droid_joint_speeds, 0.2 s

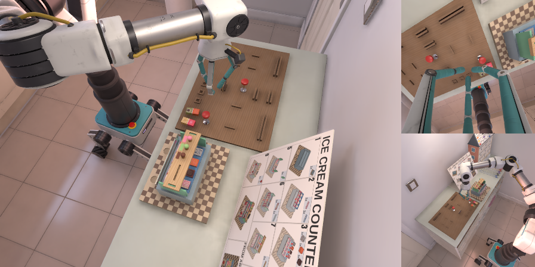R joints 118 28 -111 79 -68 85 7, 595 -78 1003, 0 0 -100, -77 -63 0, 19, tips 0 -16 199, 14 8 199, -14 8 199. Torso joints 298. Base. Camera 776 -541 1615, -22 43 -88, 92 40 -4

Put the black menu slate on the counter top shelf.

[-0.10, -0.39, -0.05, -0.14, 0.06, -0.16, 1.18, 0.89, 0.000, 0.000, 0.000, 0.000, 0.000, 0.000, 0.000, 0.000, 0.000, 0.000, 0.000, 0.000, 0.00]
